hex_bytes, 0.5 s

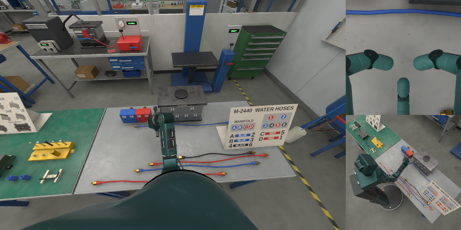R -102 671 426, -2 97 24, 91 12 -39, 32, tips 0 -24 136, 21 12 136, -21 12 136. Base. Camera 767, 0 78 63, 100 0 0

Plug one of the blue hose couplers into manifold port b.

80834EA1ABBD41AA05C8C800800800800800800800800800800800800
